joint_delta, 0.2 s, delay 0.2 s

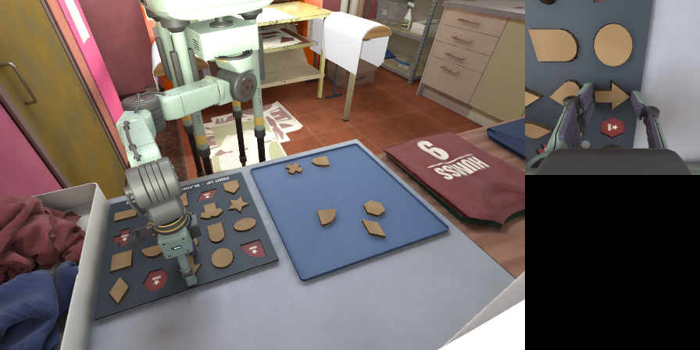R joints 73 96 -85 72 94 -97 -79, 721 -368 30, 0 0 -100, 98 -19 0, 61. Torso joints 594. Base. Camera 1099 -360 558, -68 34 -65, 49 87 -5

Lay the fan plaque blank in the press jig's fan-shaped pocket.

R496513514498508482505493 B500500500
